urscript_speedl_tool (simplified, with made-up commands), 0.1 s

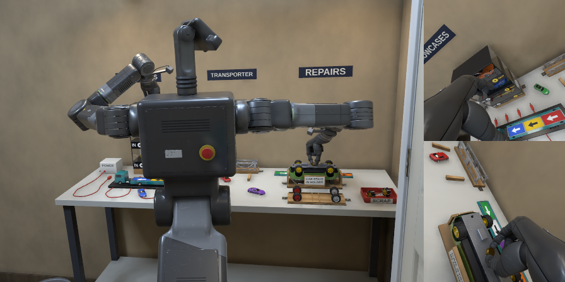R 417 566 1674, 1 100 0, -41 1 91, 4, tips 15 33 124, 16 60 125, 7 43 67, -10 40 59, -21 40 54. L -258 304 1730, 0 100 -1, -5 -1 -100, 96, tips 15 12 123, 21 -106 124, 4 -106 125, -13 -107 122, -28 -104 102. Base. Camera 669, -1 26 97, 100 5 0

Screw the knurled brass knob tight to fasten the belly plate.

right: speedl(in_tool([-0.009, 0.000, -0.001, 0.02, -0.04, 1.20]), a=5)
right: rq_move(255)
right: set_thumb([0.000, 0.000, 0.000])
right: set_index([0.000, 0.000, 0.000])
right: set_middle([0.000, 0.000, 0.000])
right: set_ring([0.000, 0.000, 0.000])
right: set_little([0.000, 0.000, 0.000])
left: speedl(in_tool([0.000, 0.000, 0.000, 0.00, 0.00, 0.00]), a=5)
left: rq_move(0)
left: set_thumb([0.000, 0.000, 0.000])
left: set_index([0.000, 0.000, 0.000])
left: set_middle([0.000, 0.000, 0.000])
left: set_ring([0.000, 0.000, 0.000])
left: set_little([0.000, 0.000, 0.000])
set_base([0.000, 0.000, 0.00])
